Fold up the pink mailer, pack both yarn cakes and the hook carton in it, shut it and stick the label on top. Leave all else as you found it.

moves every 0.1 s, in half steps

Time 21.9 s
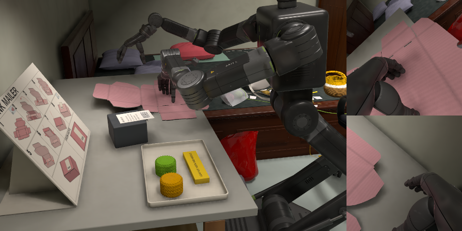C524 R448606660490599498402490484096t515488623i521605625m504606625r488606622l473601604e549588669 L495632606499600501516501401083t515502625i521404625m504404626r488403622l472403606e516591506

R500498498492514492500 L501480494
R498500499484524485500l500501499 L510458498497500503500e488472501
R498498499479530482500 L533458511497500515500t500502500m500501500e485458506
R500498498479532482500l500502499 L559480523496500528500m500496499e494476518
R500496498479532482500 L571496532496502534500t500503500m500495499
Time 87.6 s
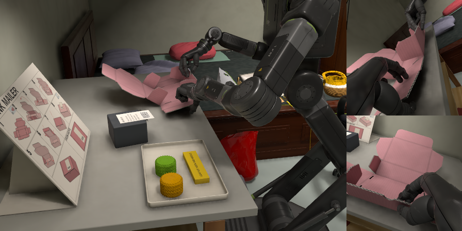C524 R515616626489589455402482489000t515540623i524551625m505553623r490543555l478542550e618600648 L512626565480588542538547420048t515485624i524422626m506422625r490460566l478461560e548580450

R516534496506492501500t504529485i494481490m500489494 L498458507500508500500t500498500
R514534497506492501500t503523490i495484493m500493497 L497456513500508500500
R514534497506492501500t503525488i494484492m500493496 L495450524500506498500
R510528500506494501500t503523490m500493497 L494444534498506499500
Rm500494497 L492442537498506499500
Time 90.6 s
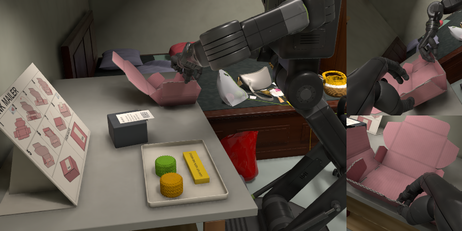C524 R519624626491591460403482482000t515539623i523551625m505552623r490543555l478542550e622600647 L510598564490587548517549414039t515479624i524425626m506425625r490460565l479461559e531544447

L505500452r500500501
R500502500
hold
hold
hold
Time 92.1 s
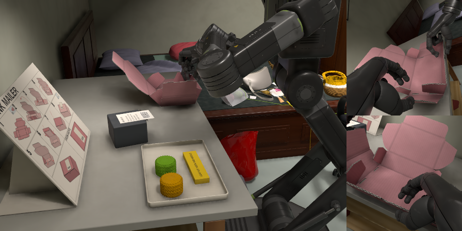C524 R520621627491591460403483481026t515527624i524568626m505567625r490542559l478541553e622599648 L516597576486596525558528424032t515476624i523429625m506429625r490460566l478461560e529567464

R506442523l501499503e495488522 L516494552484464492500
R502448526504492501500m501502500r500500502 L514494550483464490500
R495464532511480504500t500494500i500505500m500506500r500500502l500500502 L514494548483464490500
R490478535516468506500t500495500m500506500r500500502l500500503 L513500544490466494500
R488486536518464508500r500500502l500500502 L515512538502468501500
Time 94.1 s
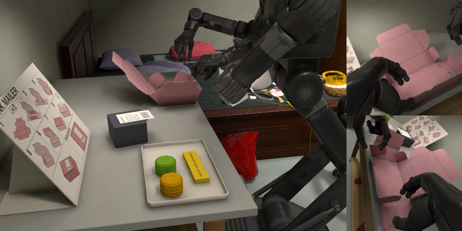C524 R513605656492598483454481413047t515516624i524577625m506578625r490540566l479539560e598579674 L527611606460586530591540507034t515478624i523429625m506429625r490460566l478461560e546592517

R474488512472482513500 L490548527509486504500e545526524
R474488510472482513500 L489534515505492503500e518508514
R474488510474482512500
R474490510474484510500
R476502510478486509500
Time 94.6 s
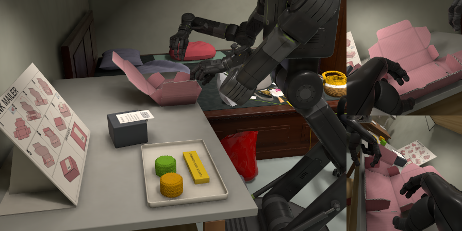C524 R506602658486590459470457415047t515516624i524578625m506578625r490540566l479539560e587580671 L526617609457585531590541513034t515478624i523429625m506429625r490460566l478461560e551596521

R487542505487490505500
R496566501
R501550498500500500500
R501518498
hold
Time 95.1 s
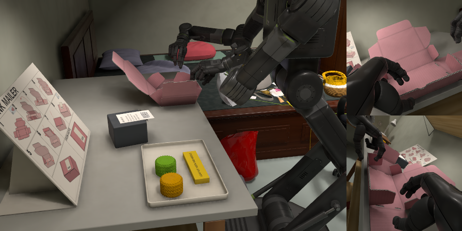C524 R505612659486588455473453416047t515516624i524578625m506578625r490540566l479539560e583583668 L526617609457585531590541513034t515478624i523429625m506429625r490460566l478461560e551595521

hold
hold
hold
hold
R500496498
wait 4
Le479482505
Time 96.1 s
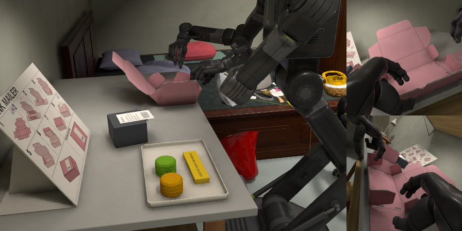C524 R505611659486588455473453416047t515516624i524578625m506578625r490540566l479539560e583583668 L526617609457585531590541513034t515478624i523429625m506429625r490460566l478461560e551595521

Le461466509
Le454458513
Le458458514
L495512503500500502500
L488526509
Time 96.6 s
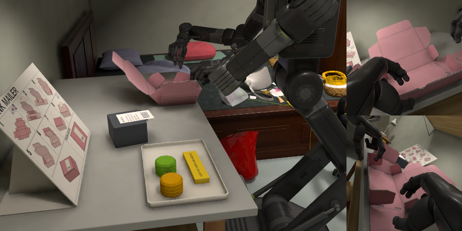C524 R505611659486588455473453416047t515516624i524578625m506578625r490540566l479539560e583583668 L525618610456584531590542513034t515478624i523429625m506429625r490460566l478461560e543587523

L485538514501502504500
L483540514501502506500
L490528509
L495512503
L500502498500500500500
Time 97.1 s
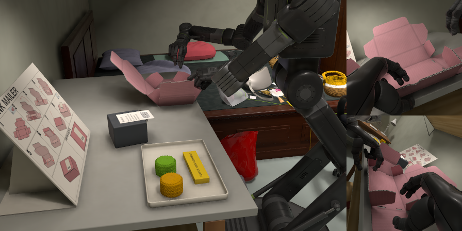C524 R505611659486588455473453416047t515516624i524578625m506578625r490540566l479539560e583583668 L522625613454583532589544513034t515478624i523429625m506429625r490460565l478461560e545589524

L500500498t500498500i500502500m500501500
Lt500494500i500505500m500504500
hold
Lt500495500i500505500m500504500
Lt500496500i500505500m500504500
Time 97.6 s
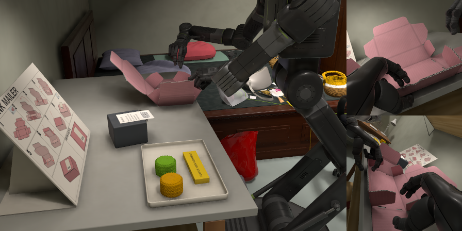C524 R505611659486588455473453416047t515516624i524578625m506578625r490540566l479539560e583583668 L522625613454583532589545513023t515472624i523434625m506433625r490460565l478461560e545589525

Lt500496500i500505500m500504500
Lt500496500i500505500m500504500
Lt500496500i500505500m500505500
Lt500496500i500505500m500504500
Lt500496500i500506500m500505500
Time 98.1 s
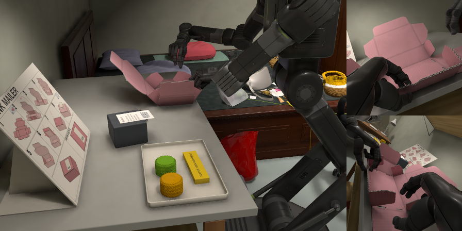C524 R505611659486588455473453416047t515516624i524578625m506578625r490540566l479539560e583583668 L522625613454583532589544513010t515466624i523442626m506440625r490460565l478461560e545589525

Lt500495500i500506500m500505500
Lt500495500i500501499m500505500
Lt499495500i500499499m500505500
Lt500499500i500500499m501500500
Lt501488495i499508498m500505497r500500499l501500499
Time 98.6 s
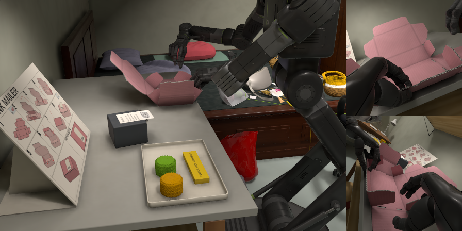C524 R505611659486588455473453416047t515516624i524578625m506578625r490540566l479539560e583583668 L522625613454583532589544513002t515462625i524445625m506445626r490460566l478461560e545589525

Lt503475488i497515495m499512493r500500497l501500497
Lt505465480i495519491m498518489
Lm498516490r500500497l501500497
Lm498516491r500500497
Li494517492r500500497l500500498
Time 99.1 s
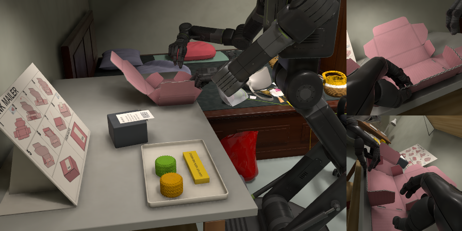C524 R505611659486588455473453416047t515516624i524578625m506578625r490540566l479539560e583583668 L522625613454583532589545513000t516459624i525448625m507447624r490460562l479461556e545589525

Lr500500497l500500498
hold
Li494518491r500499497l500499498
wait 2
Lt505467482i495519491r499499499l500499498
hold
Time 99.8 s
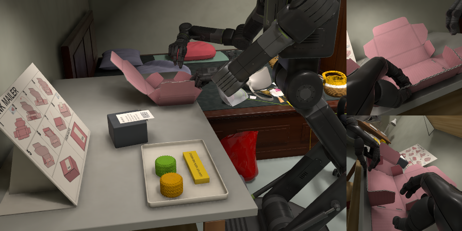C524 R505611659486588455473453416047t515516624i524578625m506578625r490540566l479539560e583583668 L522625613454583532589545513000t516459624i524448625m508446624r490459557l479459552e545589525

hold
Lr500499499
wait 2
L495500468500502500500e502516467
L490500439500504500500e506532431
L482500418500504500500e511540407
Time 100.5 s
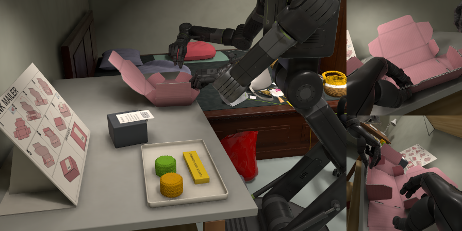C524 R505611659486588455473453416047t515516624i524578625m506578625r490540566l479539560e583583668 L521625606454583533589545511000t516459624i526449625m508446625r490458556l478459551e545592518

L482500418500504500500e517536409
L482500418500504500500
L484500424500504500500
L488500449
Lt506466481r500499500
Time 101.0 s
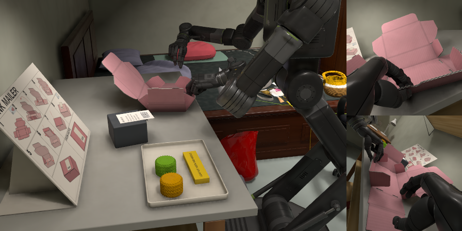C524 R505611659486588455473453416047t515516624i524578625m506578625r490540566l479539560e583583668 L517625590455583534589544509000t516459624i526449625m508446625r490458556l478459551e546596498

hold
hold
R498518500 L491488496502506491500
R496540501 L485474495504512483500
R496552501 L478462495507514478500
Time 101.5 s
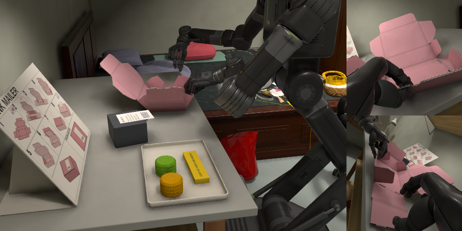C524 R505617659486588455473453416047t515516624i524578625m506578625r490540566l479539560e582583668 L516622590463585538592538505000t516459624i526449625m508446625r490457556l478459551e544595495

R497552503 L480462494507516478500
R497552503 L480462494507516478500e470472470
R499550502 L483464496507516480500e471470472
R498532500 L489474496t506466481i493519490
L496488499503504495500
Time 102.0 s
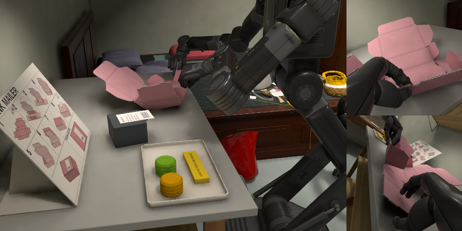C524 R504628660486588455473453416047t515516624i524578625m506578625r490540566l479539560e578585665 L512615590481587545597523496000t516459624i524448625m508446625r490457556l478459551e538589488

hold
hold
hold
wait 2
L503498495
hold
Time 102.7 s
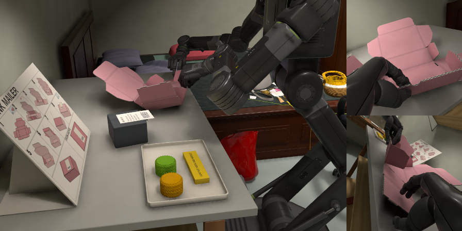C524 R504628660486588455473453416047t515516624i524578625m506578625r490540566l479539560e578585665 L513615590481587545597523496000t516459624i522448625m508446625r490457556l478459551e538589488

hold
hold
R520498497500510500500
R535498494500516500500 Lt507467482i496520490l500499500
R527498475500514502500
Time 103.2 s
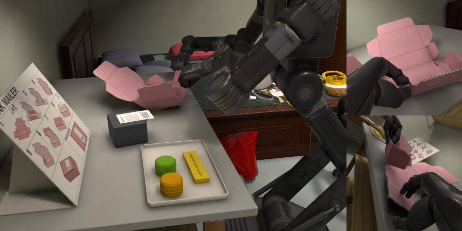C524 R508628659483588456467453418047t515516624i524578625m506578625r490540566l479539560e585587665 L513615589481587545597523496000t516459624i523448625m508446625r490457556l478458551e538589488

R501498452
R483498438
R479498439 L500502498
R485484456500498498500 L504514499500502508500
R494470475500494500500t501501500 L511526502498504517500
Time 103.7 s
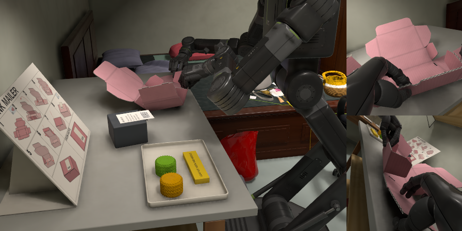C524 R504626647482588457467453418048t514515624i524578625m506578625r490540566l479539560e588591662 L513617589478587545596526495000t516459624i524448625m508447625r490457556l478458551e539589488

R501458487500492500500 L513532501495506522500
R502456489500492500500 L513534501495508522500
R499452480500494500500 L513534501495508524500e508508500
R496446468502494500500t501502500 L510534500497506521500
R497442460 L508522500497504513500
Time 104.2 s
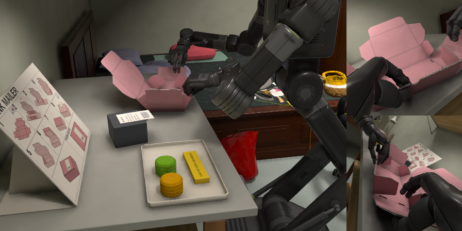C524 R504615643485589456472454416047t515516624i524578625m506578625r490540566l479539560e587589663 L515625590465583544589544489000t517459624i524448626m508448624r490457556l478458551e542592488

R496442458504496499500
R495452452504494499500
R493460446504492499500
R494464440504492499500t500502500e484496500
R493464436504492499500
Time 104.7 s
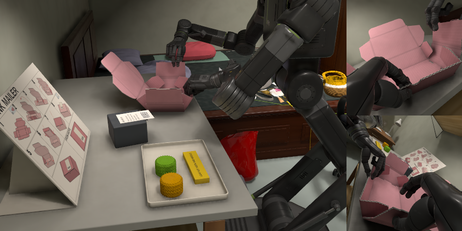C524 R503604630488590459476457413048t516515624i524578625m506578625r490540566l479539560e585589664 L516625590464583543589545488000t517459624i524448626m508448624r490457556l478458551e542593488

R485468421504490499500
R477480405504488499500t499502500
R476502401508488498500
R480524408510488498500
R487548427516494496500
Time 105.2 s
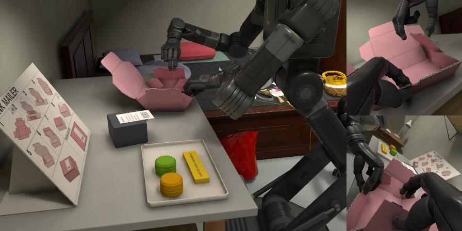C524 R499603611493593463484462409047t515516624i524578625m506578625r490540566l479539560e575590658 L516625590464583543589545488000t517459624i524448626m508448624r490457556l478458551e542593488

R491562445522498497500t499502500
R496548468518500498500
R499518488506500501500
R502474516490500502500
R505446538478500503500t499498500
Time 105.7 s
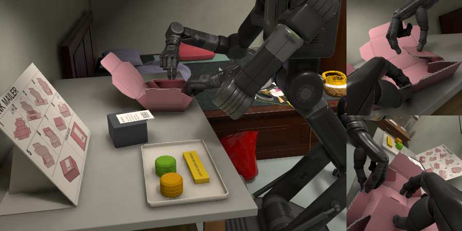C524 R498608605495595469484469406045t515518624i524578625m506578625r490540566l479539560e573591655 L516625590464583543589545488000t517459624i524448626m508448624r490457556l478458551e542593488

R507442556478502503500
R511456563486504503500
R511464565494506501500
R510470568494504501500t501500500i500497500m500497500
R510480584494500499500t501505500m500498500
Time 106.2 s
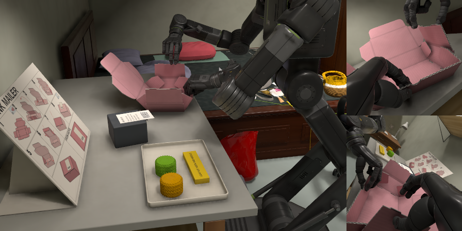C524 R500599621491591460482459411045t515516624i524576626m506576625r490540566l479539560e577588662 L516625590464583543589545488000t517459624i524448626m508448624r490457556l478458551e542593488

R508492601492496500500t501510499i500495499m500496499r500501498l500500498
R508498611490494500500t501512498i500495499m500496499r500500497
R506500610490492502500t500498500i500501500m500500501r500500501l500500501 Lt505467482i494521489m497514492
R508500609490492502500m500502501r500500502l500500501e484458528
R506498603492494502500l500500501e481450533
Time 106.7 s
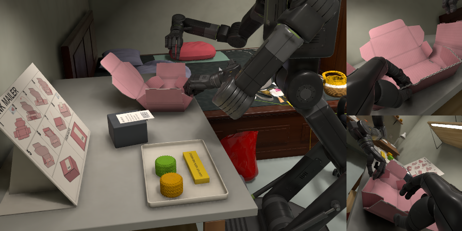C524 R502598646492588452487452413039t515521624i524574625m506575625r490540566l479539559e577580668 L516625590464583543589545488000t517460624i525448625m508448624r490457556l478458551e542593488

R506498567496496499500 Li494520490
R502498526
hold
Li495521489
R500498498
hold
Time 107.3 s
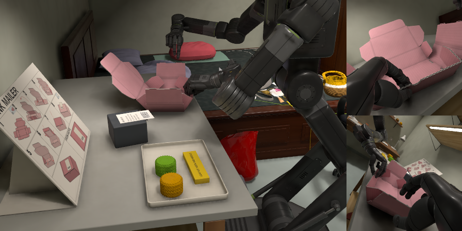C524 R503598654494587450488450414042t515519624i524575625m506576625r490540566l479539559e575576671 L516625590464583543589545488000t517460624i524448625m509448624r490457556l478458551e542593488

hold
Le514512499
Le540532495
Le564546493
Le575550496
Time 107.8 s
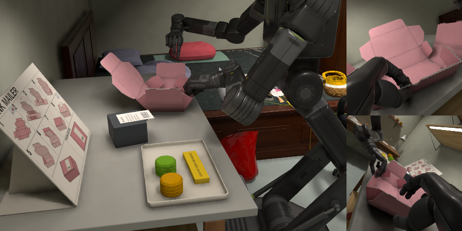C524 R503598654494587450488450414042t515519624i524575625m506576625r490540566l479539559e575576671 L516625590464583543589545488000t517460624i524448625m509448624r490457556l478458551e549598487

L500502498500500500500e581548503
Le584546509
Le586542515
Le587536518
Le588532524
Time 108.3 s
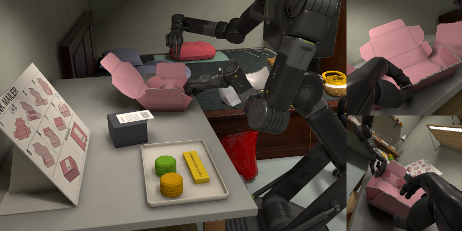C524 R503598654494587450488450414042t515519624i524575625m506576625r490540566l479539559e575576671 L516625590464583543589545488000t517460624i524448625m509448624r490457556l478458551e569608488

Le587526529
L497502497e566516525
Le532506515
hold
hold
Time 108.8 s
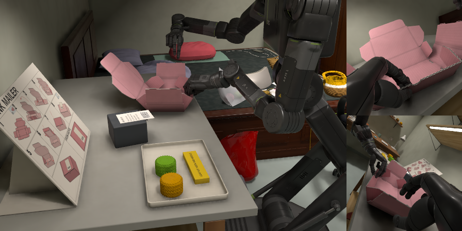C524 R503598655494587450488450414042t515519624i524575625m506576625r490540566l479539559e575576671 L516625590464583543588545488000t517460624i524448625m509448624r490457556l478458551e581611492

R480478484514498499500t500506500i500496500m500495500 Lt502481492i497511495m497509495
R462458470528498497500 Lt500498500i500501500m500501500
R460454452536498497500i500495500m500495500 Lt500501500i500499500m500499500
R469468438536498497500i500499500m500498500 Lt500501500i500498500m501498500
R481486422536498497500t501510498i500495499m500495498r500500498l500500499 Lt500501499i500498499m500498499
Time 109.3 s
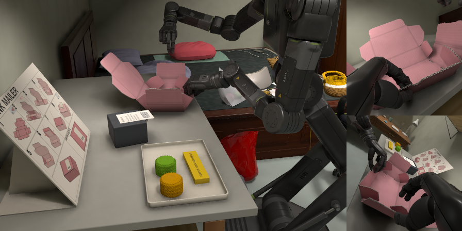C524 R496591645497596473489473404030t515525624i524570625m506570625r490540566l479539559e569572671 L516625590464583543589545488002t517463624i524446626m509446624r490457556l478458551e581612492

R486498417534500496500t500501500i500499500m500499500r499500500l501500500 L501496496t500502500i500498500m501497500
R477512421531500491500t500507499i500496500m500495499r500500498l500500499 L509478487t499508500i499491500m500492501r500501502l500501501
R459522434525500486500t499496501i500501501m500501501r500500501l500500501 L517460477t499513500i500486500m500487501r500500504l501502505
R434538448517498477500 L520448471t499511500i500487500m499488501r500501504l500501503
R419548462512498472500 L518448471498502500500t499500500i500499500m498499500r500503504l501502505
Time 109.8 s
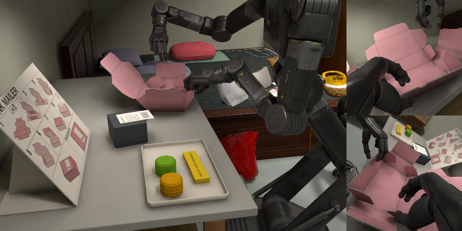C524 R486597630510599494489495401027t515526624i524568626m506568625r490540566l478539560e556572663 L519618586464583543589545488028t516475624i524432625m509432625r490458560l478459554e583612490

R426560474509498475500 L507458476491512504500t499501500i500499500m498498500r500502504l500501504
R444566482507500480500 L495470479483524508500r500501505
R471548490 L489474478480532511500l500500502e431478451
L487474479478534511500m499499500e424470448
R500500498 L487474479478532511500l501500501e424466450
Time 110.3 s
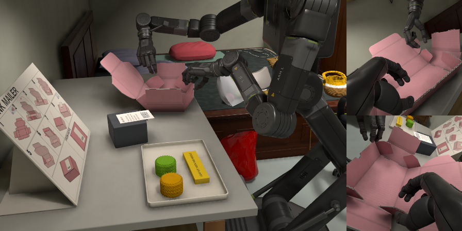C524 R477608628522598498489501401028t515526624i524569626m506568625r490540566l478539560e541568651 L517611580466586538580548463028t515475624i524432625m506431625r490460566l478461559e571608481

L489476480478532511500
L489476478478532511500
L487474479478532511500
L487476479478532511500
L489476478478534511500
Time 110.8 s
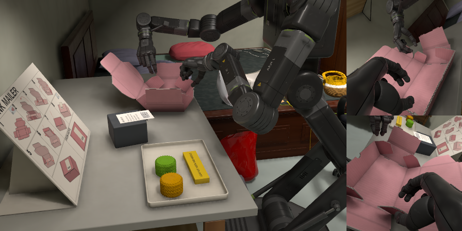C524 R477608628521598498489501401028t515526624i524569626m506568625r490540566l478539560e541568651 L514605576467589530561545434028t515475624i524432625m506431625r490460566l479461559e555597470

L489476478478532511500
L489474478478532511500
L489474480478532509500
L489474478480532509500
L489476480480532511500
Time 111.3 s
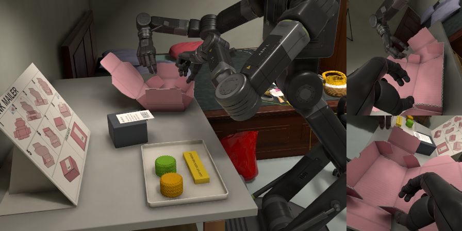C524 R477608628521598498489501401028t515526624i524569626m506568625r490540566l478539560e542568651 L510600570465591523536535413028t515475624i524432625m506431625r490460566l479461559e541582462

L489476478478532511500
L489476478478532511500e458420477
L489484480480530509500e465428482
L491528488487520505500
L495568495495510503500
